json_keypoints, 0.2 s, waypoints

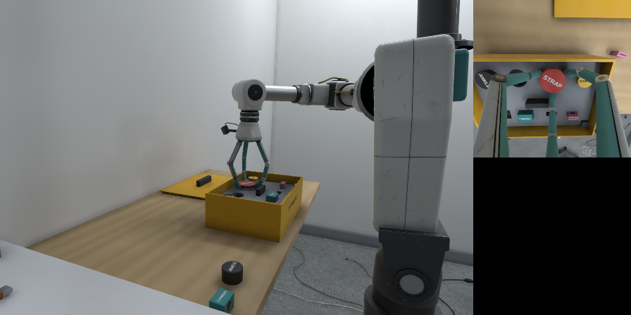R 431 -288 83, 2 -2 -100, -45 -89 1, 52, tips 0 -31 199, 29 17 200, -27 17 199. Base. Camera 79 539 343, 42 -89 -19, -90 -43 2
{"arm": {"points": [428.2, -285.0, 203.2, 447.3, -255.5, 83.0, 414.9, -319.9, 83.6], "thumb": [0.0, -31.4, 199.2], "index": [29.4, 16.9, 199.6], "middle": [-27.1, 17.0, 199.1]}, "base": [0.0, 0.0, 0.000]}

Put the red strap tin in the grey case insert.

{"arm": {"points": [428.1, -285.2, 202.1, 443.9, -262.2, 81.9, 418.0, -313.5, 82.5], "thumb": [0.0, -22.8, 197.6], "index": [17.6, 9.1, 196.6], "middle": [-16.9, 11.2, 196.6]}, "base": [0.0, 0.1, 0.000]}
